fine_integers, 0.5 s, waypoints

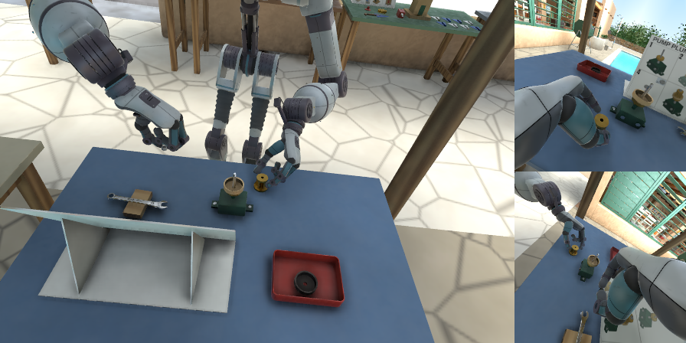R 743 -7 201, 1 1 -100, 1 100 1, 0, tips 24 43 133, 27 70 136, 9 55 85. L 598 239 47, 53 -55 -64, -72 -70 0, 28, tips 21 -25 153, 22 -92 154, 9 -54 93. Camera 1274 306 716, -71 -10 -69, -23 97 10
74284,-747,20066,154,31295,88,0,2364,4258,13323,2701,7022,13616,892,5478,8529,59801,23876,4731,23835,-10036,11078,2758,2144,-2501,15330,2183,-9183,15444,865,-5417,9261

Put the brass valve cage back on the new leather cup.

74263,-751,20038,153,31295,95,5,2364,4552,13246,2742,6707,13468,892,5484,8461,59953,23721,4547,23849,-10026,11079,1961,2160,-3091,15320,2204,-8698,15442,865,-5402,9334
